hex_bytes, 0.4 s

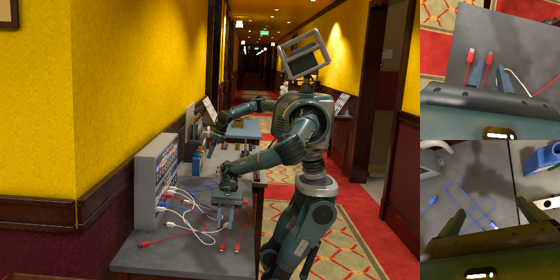R 19 487 2013, -33 94 3, 9 -1 100, 110. L 73 571 1285, -8 82 -57, -99 -1 14, 29. Base. Camera 645, 1 20 98, 100 -4 0

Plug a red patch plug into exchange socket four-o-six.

8008008008008008000007F37FD83E807804802BD0800800800
